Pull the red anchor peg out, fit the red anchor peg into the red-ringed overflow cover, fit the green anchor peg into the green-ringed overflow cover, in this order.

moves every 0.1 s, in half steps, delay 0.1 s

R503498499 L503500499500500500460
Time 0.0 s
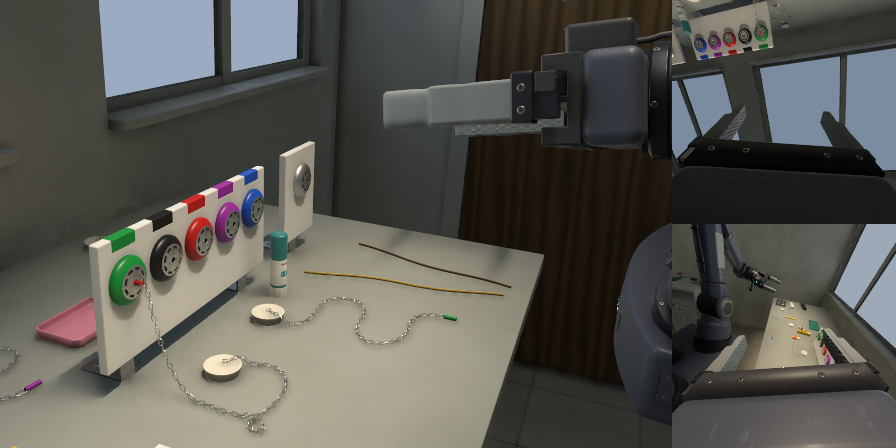C521 R568497497462519409410471532110e655461512 L519520357413519546451479415109e599454378

L494504506497500501460
L484514516493502500460
L472524528479504504500
L465534537458508508500
L461538540443514511460
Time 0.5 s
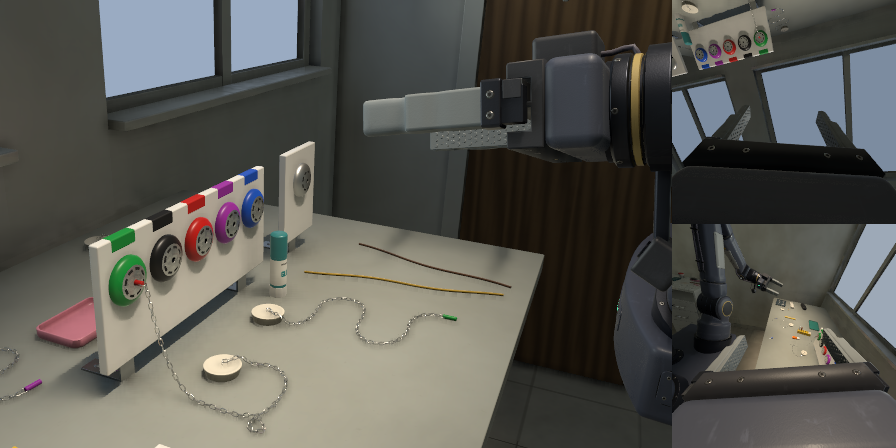C521 R568497497462519409410471532110e655461512 L515524361414522545450470419088e599454377

L465536537437516510460
R501500498 L466534536436520511462
L466534536434522510500
L465534533437524510500
L466534536437526510500
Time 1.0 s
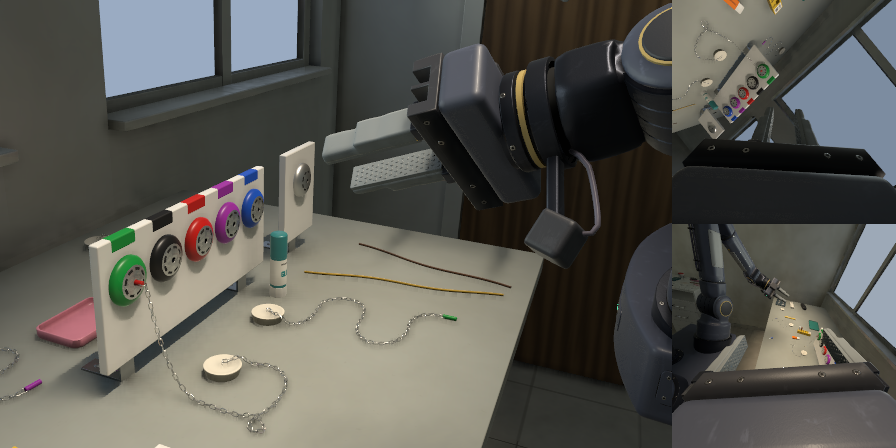C521 R568497497462519409410471532110e655461512 L505533371418539543444428458029e599454375

L467534534438526511500
L468534535439528509500
L468536535440532507500
L467534534440534507500
L467534534440536507500
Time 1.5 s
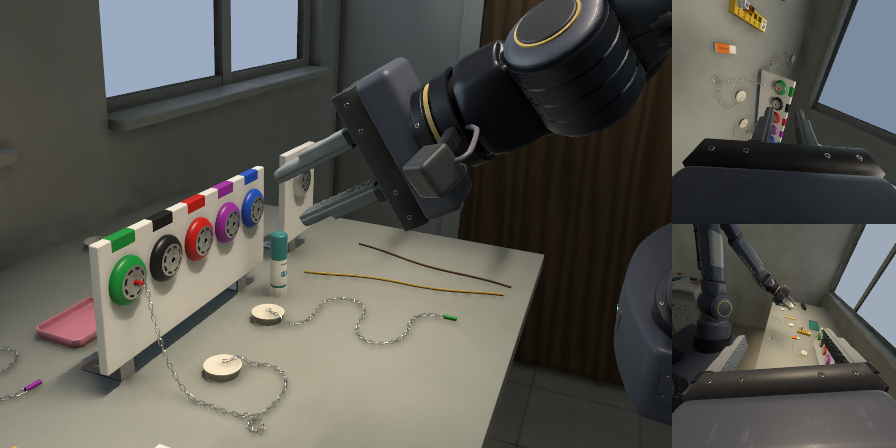C521 R568497497462519409410471532110e655461512 L496543380425554538448416516029e596456369

L467532534443536506500
L469532533447536504500
L471530530452536502500
L473528526456536504500
L473526526457536503500
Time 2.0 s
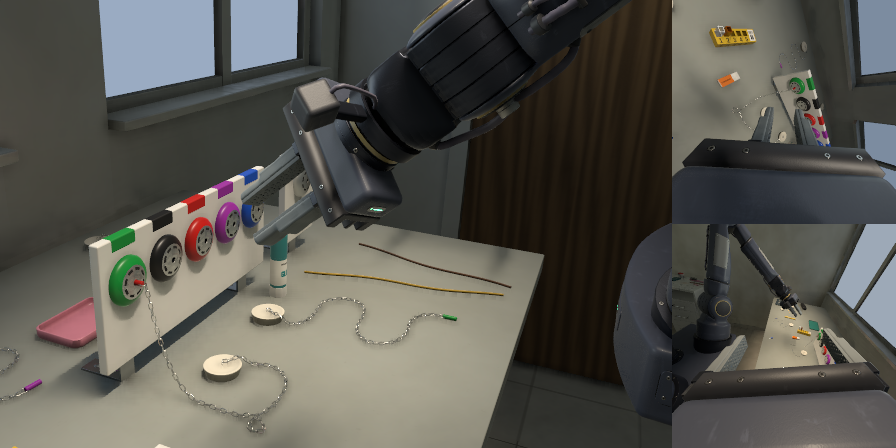C521 R568497497462519409410471532110e655461512 L487551389434568532466435567029e586459362

L473526526458536501500
L471528530455540502500
L470534529453546501500
L468536528452550500500e439512538
L466536527453550501500
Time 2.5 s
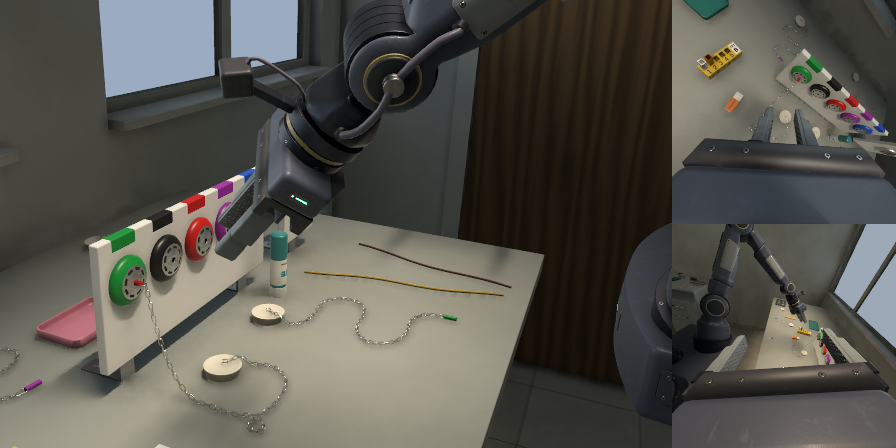C521 R568497497462519410410471532110e655461512 L479559396443578526497466594029e572463363

L464538530456550500500
L459542532458552497500
L454544531470538496500
L452546530482522499500
L462538522493508500500
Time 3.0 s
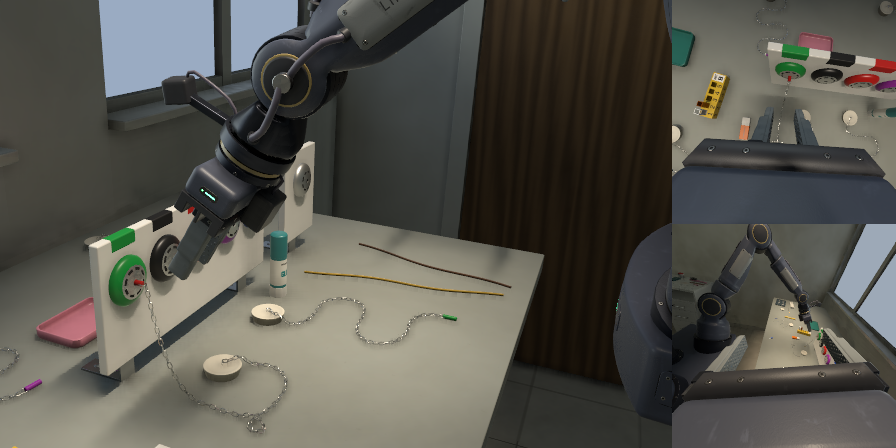C521 R568497497462519410410471532110e655461512 L468570404454586519535498594029e555469372

L474526513
L487510506
L496502502
hold
hold
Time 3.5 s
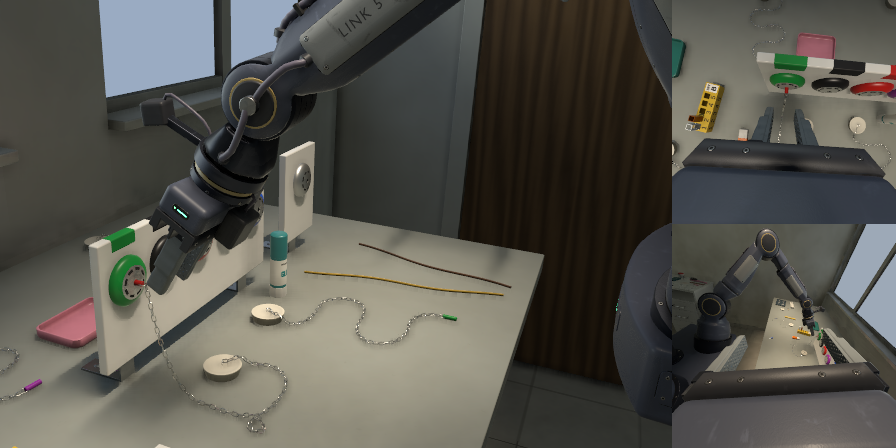C521 R568497497462519409410471532110e655461512 L463575407454587518537500593029e548474376

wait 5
L503496499
hold
hold
L503498499
hold
L503498499500500500488
L494506503
L483514509
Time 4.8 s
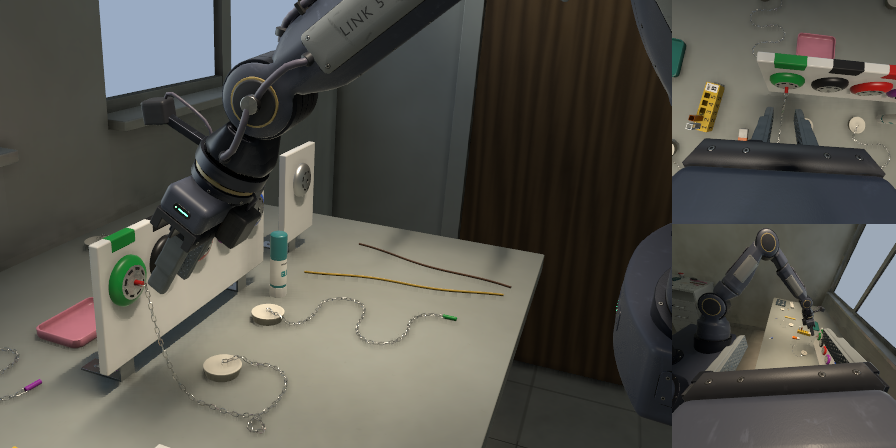C521 R568497497462519409410471532110e655461512 L463575407454587518537500593029e548474376

L475522511
L472522512
L478518510
L484510507
L494504503
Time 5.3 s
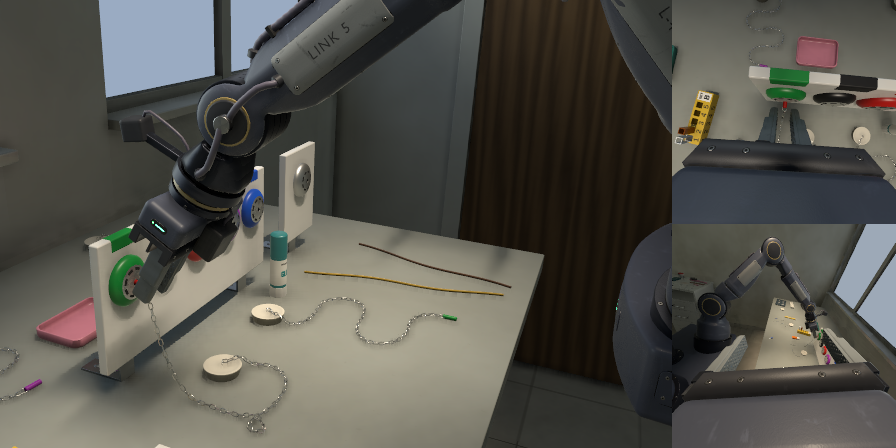C521 R568497497462519409410471532110e655461512 L457580410454587518537500593017e542479379

hold
hold
L501498498500500500483
hold
hold
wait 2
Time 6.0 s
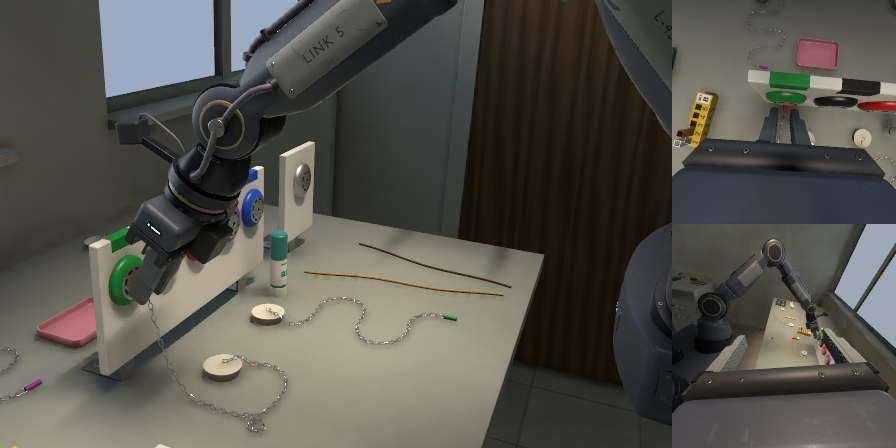C521 R568497497462519409410471532110e655461512 L456581410454587518537500593010e541480379

hold
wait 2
L508498498
L515498495
L521498491
L528498491
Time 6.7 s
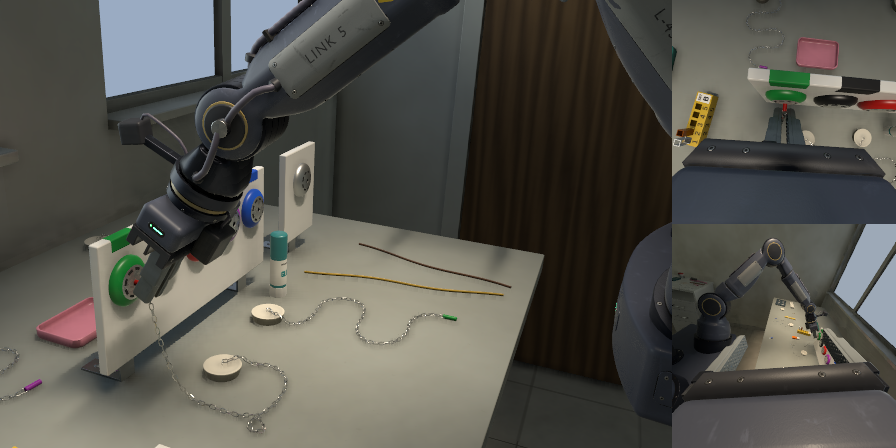C521 R568497497462519409410471532110e655461512 L457581410453587519537500593006e542479379

L538498490
L545498498
L553498528
L558498564
L555498592
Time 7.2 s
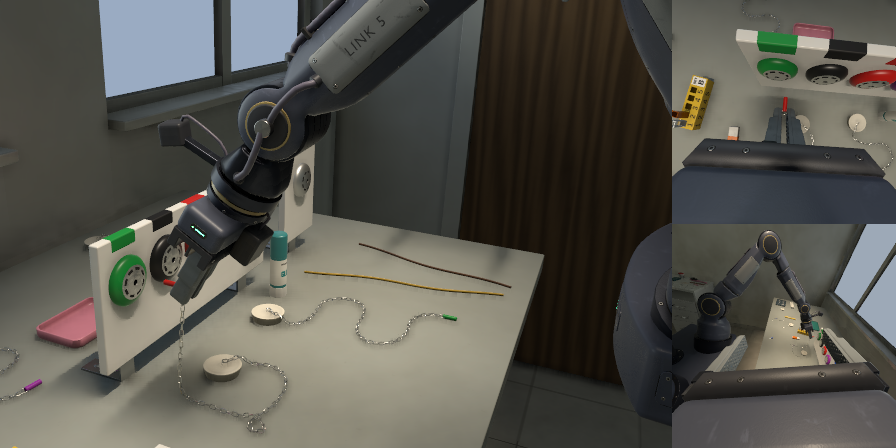C521 R568497496462519409410471532110e655461512 L466580410454587519537500593006e546475379

L550498605
L540498602
L529498586
L511500557
L498500536
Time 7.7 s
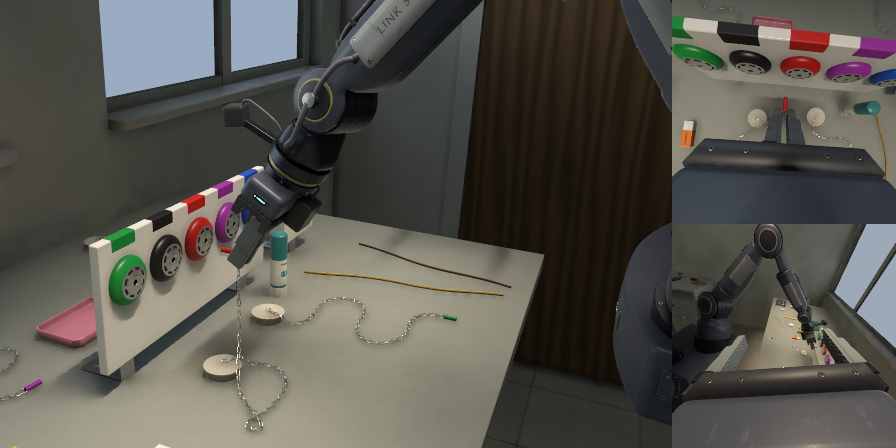C521 R568497497462519409410471532110e655461512 L478580436454587518537500593006e552471400

L494500515
hold
L501498498
hold
hold
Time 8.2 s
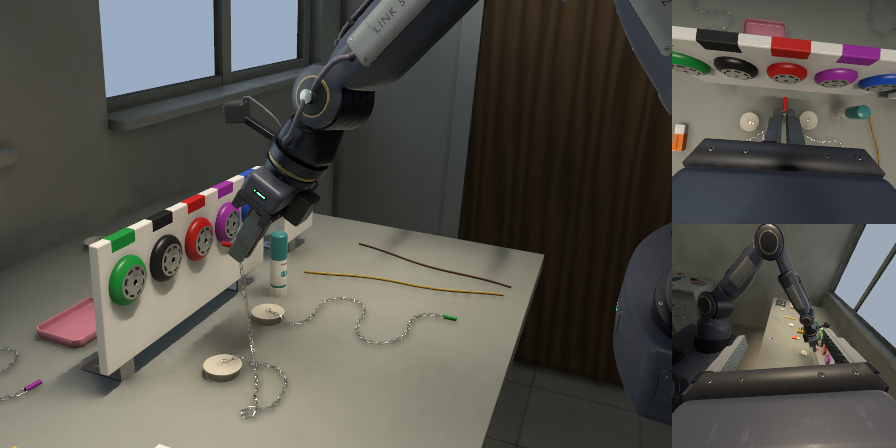C521 R568497497462519409410471532110e655461512 L477580439454587518537500593006e552472404

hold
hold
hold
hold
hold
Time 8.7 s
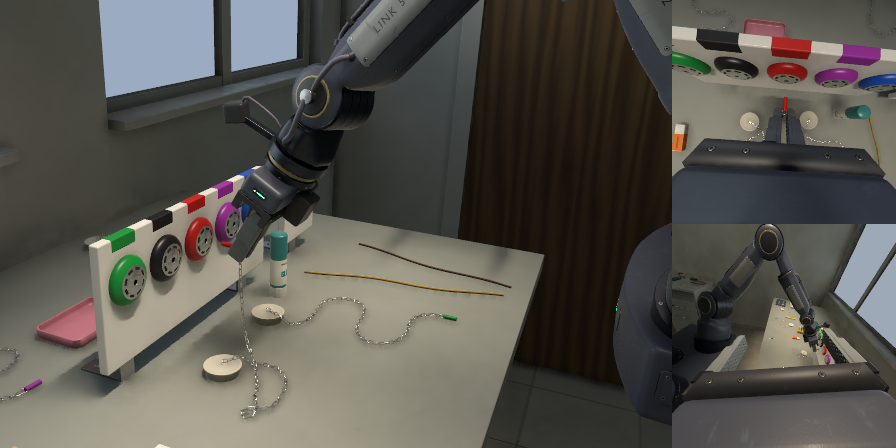C521 R568497497462519409410471532110e655461512 L477580439454587518537500593006e551472404

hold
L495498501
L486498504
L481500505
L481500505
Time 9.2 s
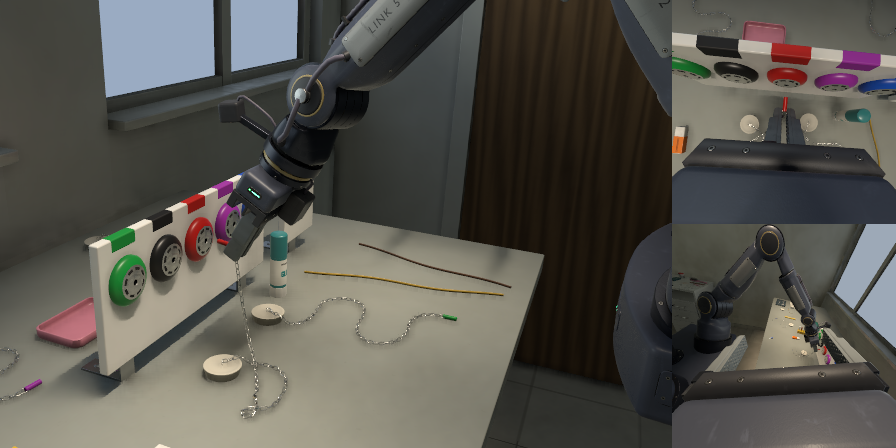C521 R568497497462519409410471532110e655461512 L475580439454587518537500593006e551472404

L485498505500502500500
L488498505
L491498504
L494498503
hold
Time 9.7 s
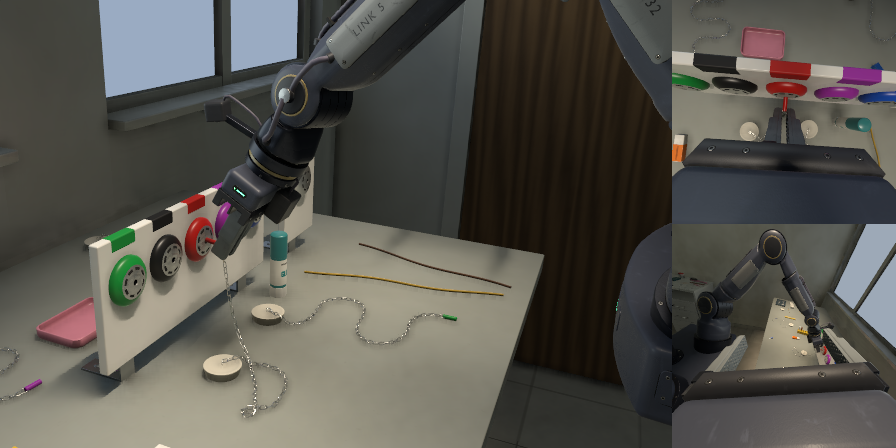C521 R568497497462519409410471532110e655461512 L472581441454587518538500593006e548475404

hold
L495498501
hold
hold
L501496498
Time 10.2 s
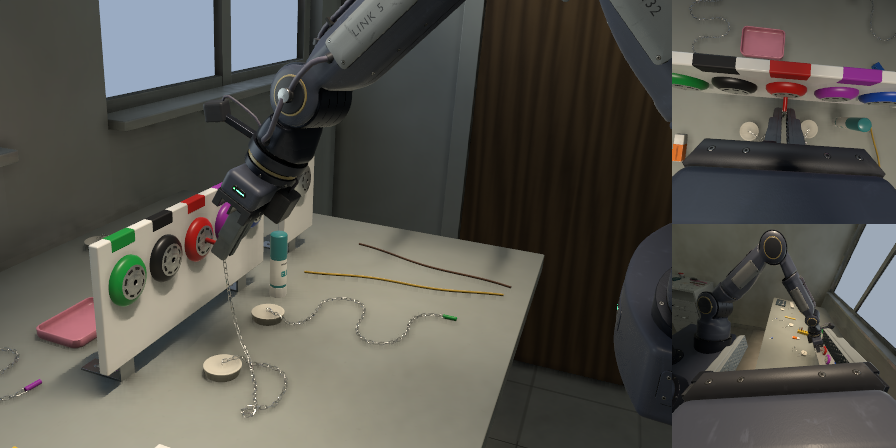C521 R568497497462519409410471532110e655461512 L472581441455587518538500593006e548475404

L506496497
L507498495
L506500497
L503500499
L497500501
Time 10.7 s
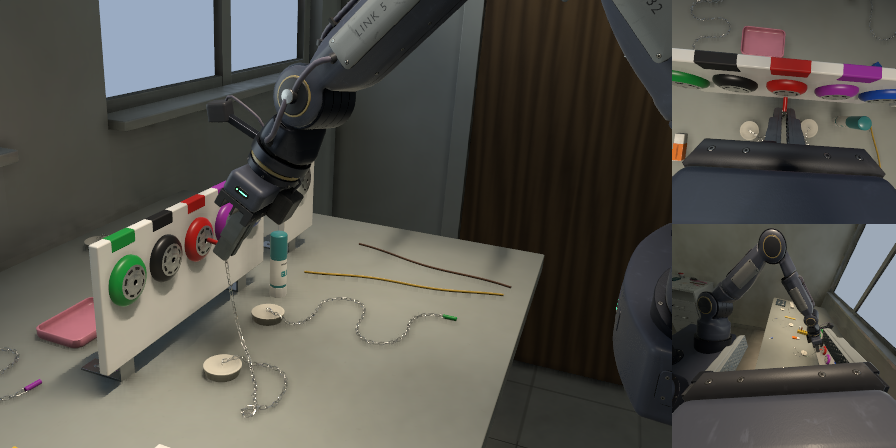C521 R568497497462519409410471532110e655461512 L472581440454587519538500593006e548474404

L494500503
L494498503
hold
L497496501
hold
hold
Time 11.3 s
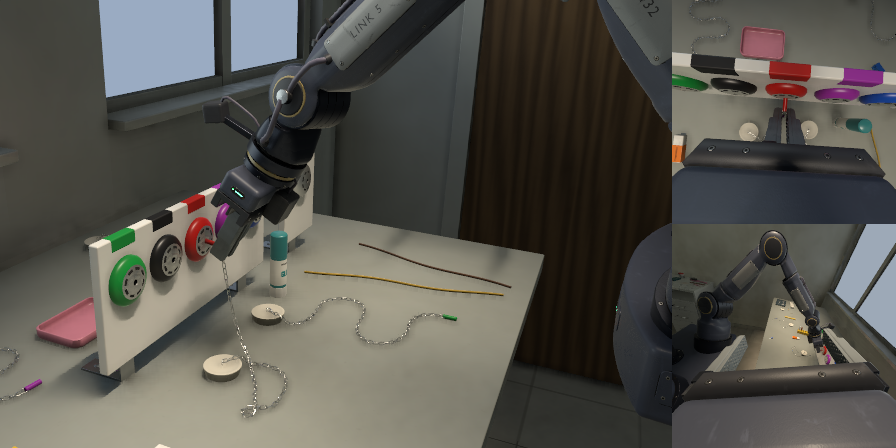C521 R568497497462519409410471532110e655461512 L471581441455587518538500593006e548475404

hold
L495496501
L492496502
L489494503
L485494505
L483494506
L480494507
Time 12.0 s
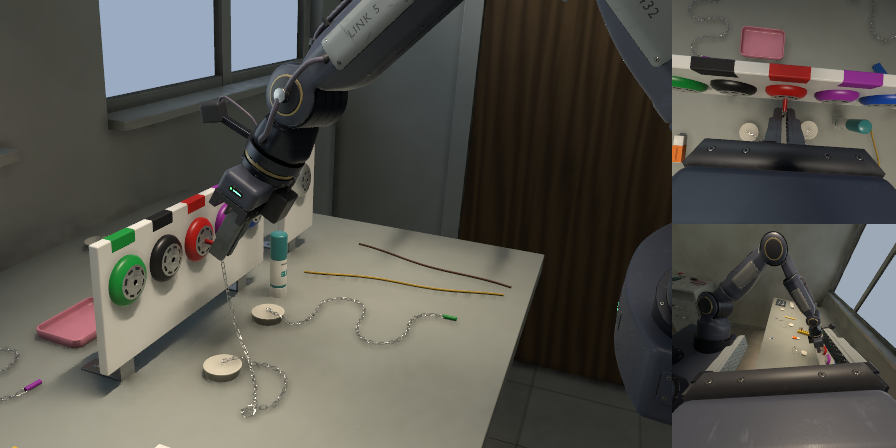C521 R568497497462519409410471532110e655461512 L471581441456588518538500593006e547476404

hold
hold
hold
L495496501502500504500
L504496498
L513498494502500501500
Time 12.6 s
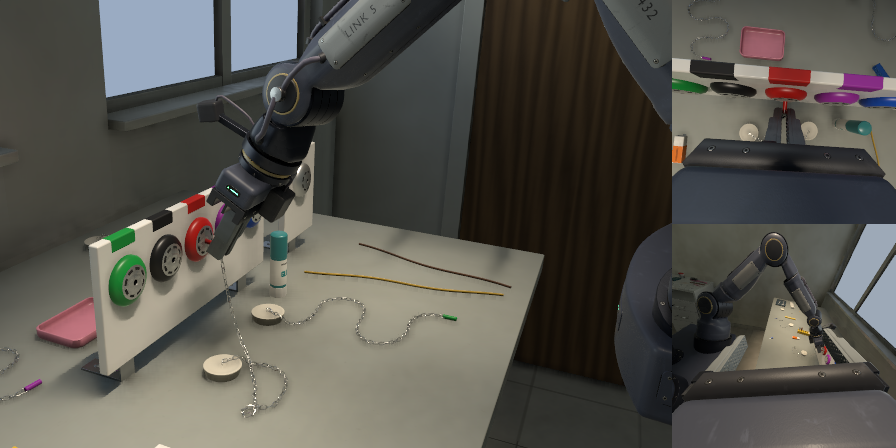C521 R568497497462519409410471532110e655461512 L470581441456588518538500593006e547476404

L524500491
L530500488498500499500
L528500488498500499500
L517502494499500497500
hold
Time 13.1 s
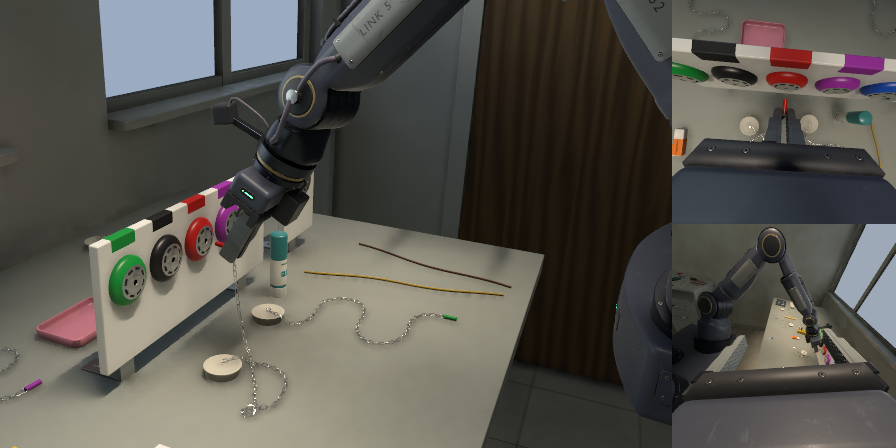C521 R568497497462519409410471532110e655461512 L475581440456588518538500593006e549473403

hold
L501498498
hold
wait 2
L495496501498500496500
L489494503495500493500
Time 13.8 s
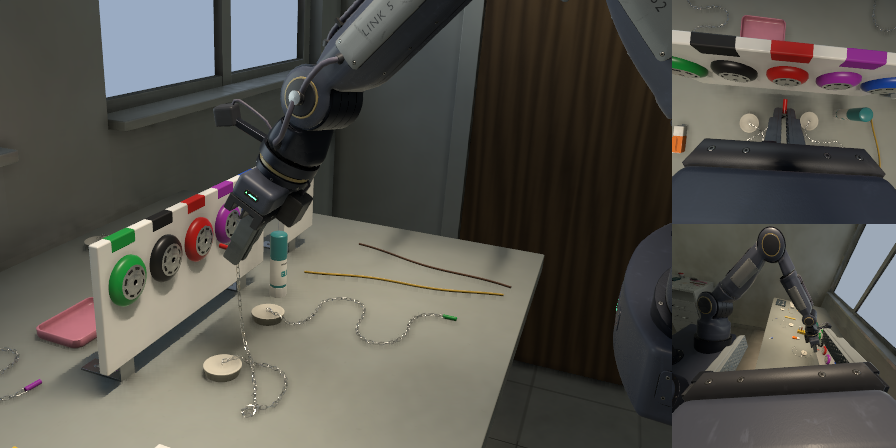C521 R568497497462519409410471532110e655461512 L476582439457588518538500593006e549473403

L485494505496500491500
L488494505496500491500
L489496503
L491496504
L492498502
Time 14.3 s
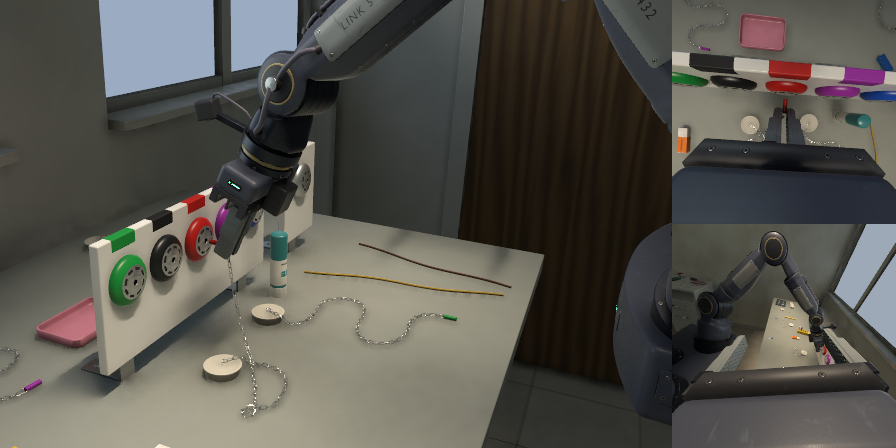C521 R568497497462519409410471532110e655461512 L472581440463592515538500593006e547476403

L492498502
hold
hold
L498498499
hold
hold
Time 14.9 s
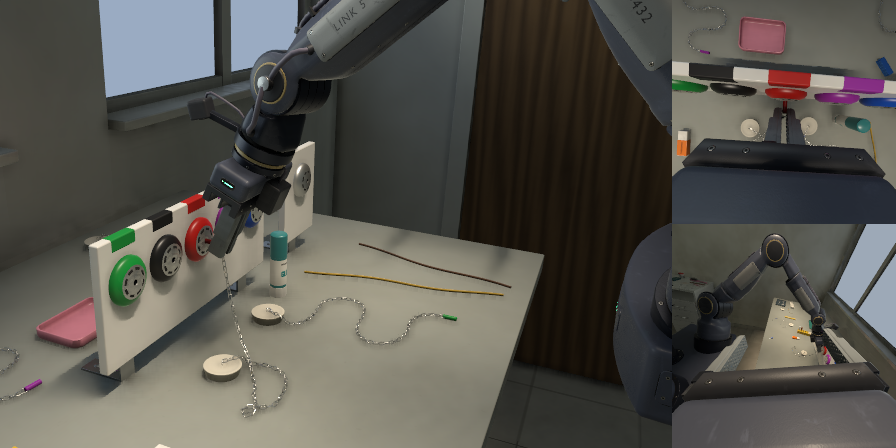C521 R568497497462519409410471532110e655461512 L471581441463592515538500593006e546477403

L496498500
L492496502
L489496503
L489496503
L486496504
L485496505
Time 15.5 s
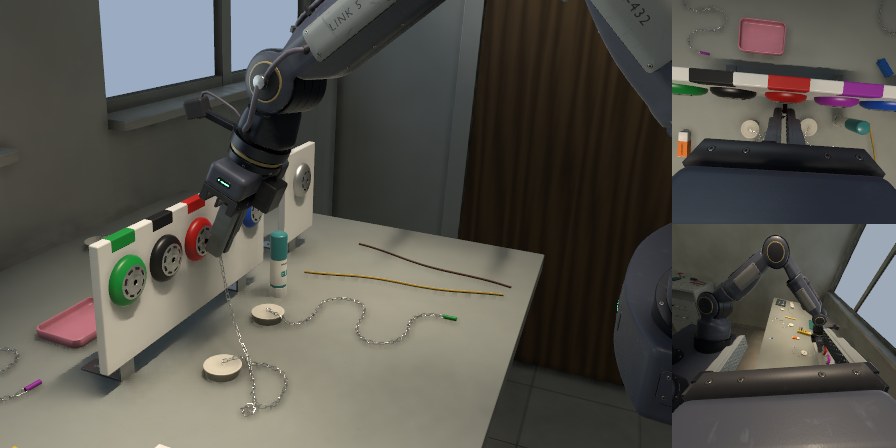C521 R568497497462519409410471532110e655461512 L470581442464592514538500593006e545477404

L486496504
hold
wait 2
L498496499
L504498498
hold
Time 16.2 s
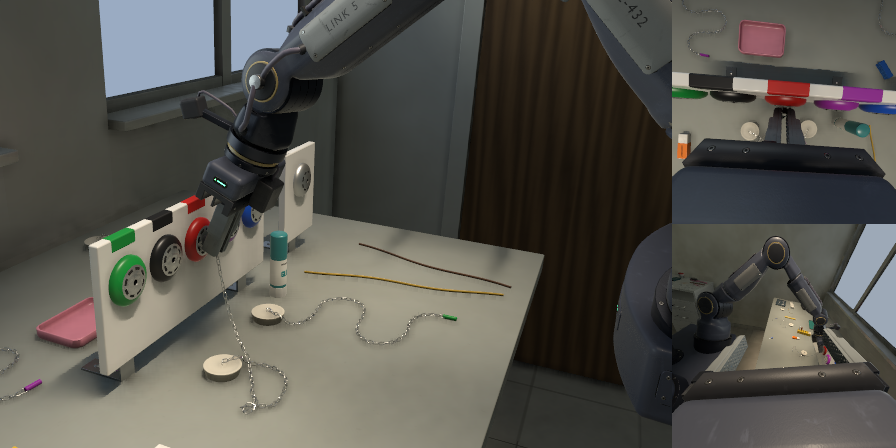C521 R568497497462519409410471532110e655461512 L469581442463592515538500593006e544478404

hold
hold
hold
L504498498500500500521
hold
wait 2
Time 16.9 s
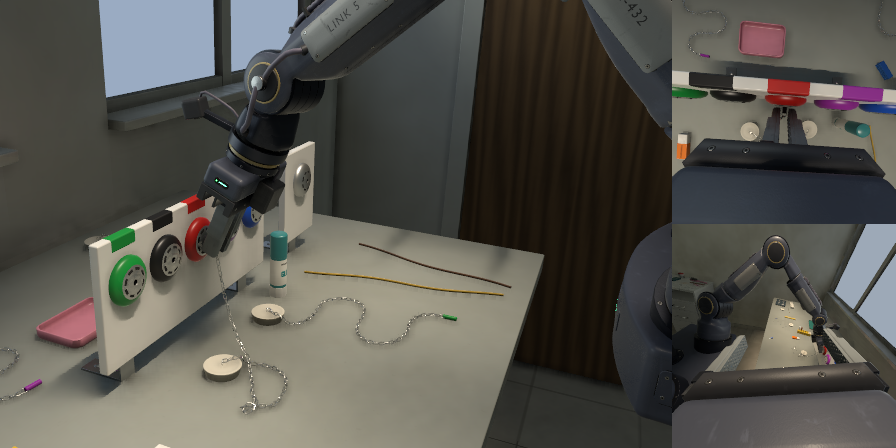C521 R568497497462519409410471532110e655461512 L469581442463592515538500593017e545478404

hold
hold
L504496498
L515488495
L530478492
L554472494496512500500
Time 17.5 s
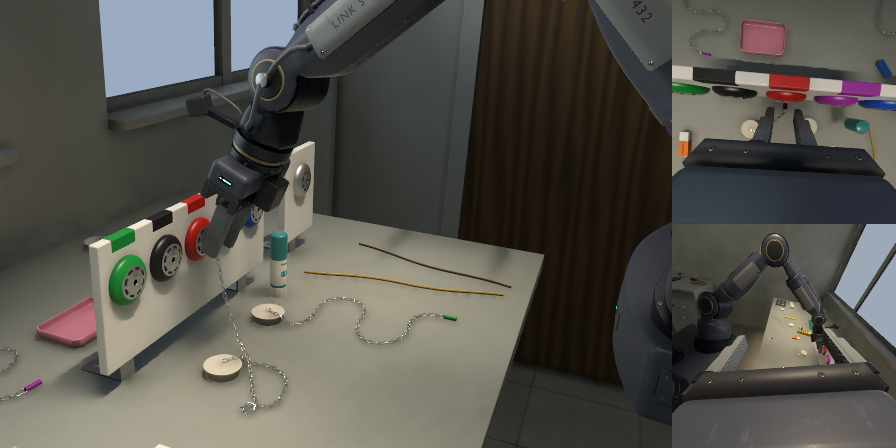C521 R568497497462519409410471532110e655461512 L471579441463592515538500593027e546477403

L571472497489526498500
L573480501480542498500
L566490506475556499500
L560498512475564499500
L556502511477564500500
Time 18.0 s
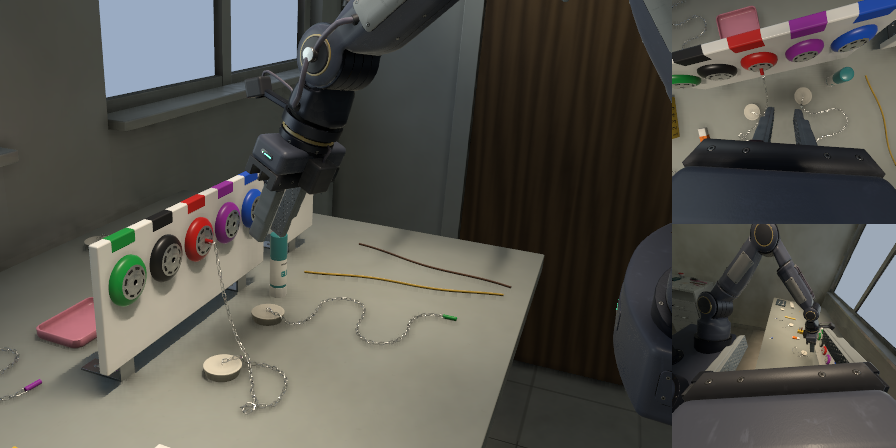C521 R568497497462519409410471532110e655461512 L487575441468594513566512574027e554469399

L555504513478566501500
L555506516480568502500
L553506517484566504500
L553508517484566504500
L552510518485566505500
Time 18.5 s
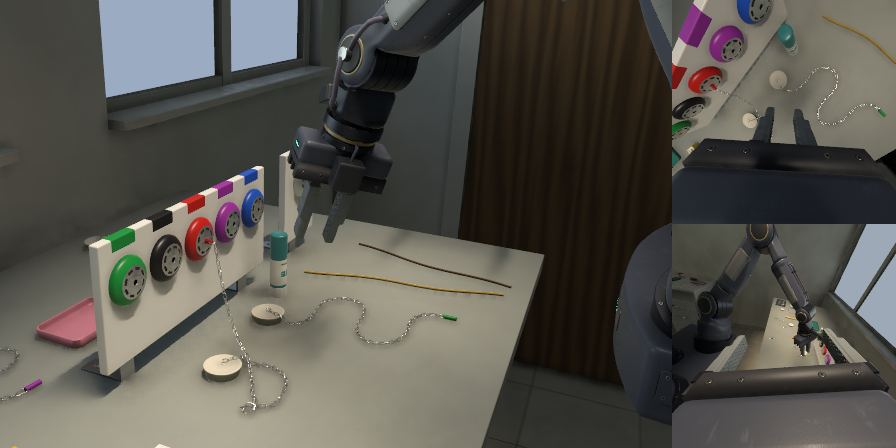C521 R568497497462519409410471532110e655461512 L501576445473595514595524522027e556467395

L553512519484566507500
L553512519484566507500
L553512519484566507500
L552512518485568505500
L552512518485568505500
